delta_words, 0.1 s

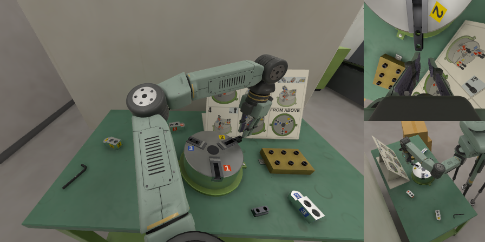R 254 378 410, 0 100 -1, -47 0 88, 19. Base. Camera 484, 0 63 78, 100 0 0

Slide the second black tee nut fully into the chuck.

R left 17 near 6 B500500500
